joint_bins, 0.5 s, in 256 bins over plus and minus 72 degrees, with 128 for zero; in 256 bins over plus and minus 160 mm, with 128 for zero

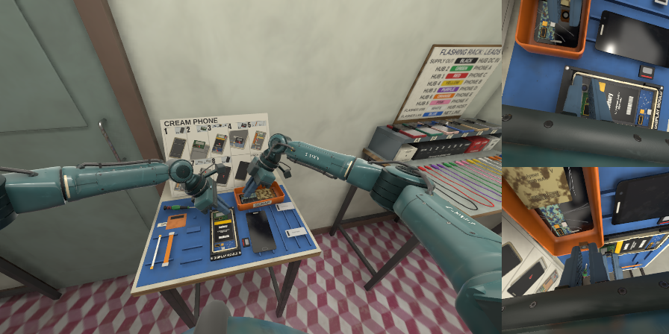R joints 74 31 -76 73 -78 73 -59, 548 -79 62, -5 53 -85, -100 -9 0, 11. L joints 90 26 -108 85 113 -46 -41, 504 1 41, 1 -53 -85, -100 -2 0, 11. Torso joints 389. Base. Camera 116 -16 481, 80 -14 -58, -18 -98 0

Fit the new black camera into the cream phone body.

127 128 128 127 128 128 127 22 125 127 130 127 128 130 127 22 128 128 128 128
